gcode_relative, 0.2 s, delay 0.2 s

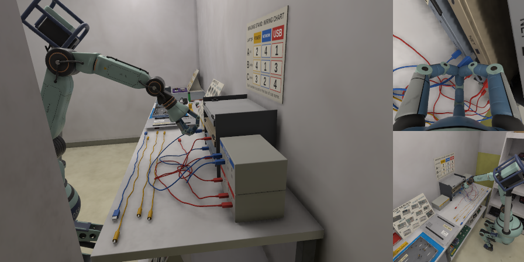R 606 -8 133, 57 1 -82, 38 -89 25, 1, tips 0 -8 133, 7 4 129, -7 7 134. Base. Camera 536 -974 448, 8 95 -31, 99 -10 -6

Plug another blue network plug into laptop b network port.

G91 G1 X4.5 Y0.3 Z1.0 A0.0 B0.0 C0.0 S0.0
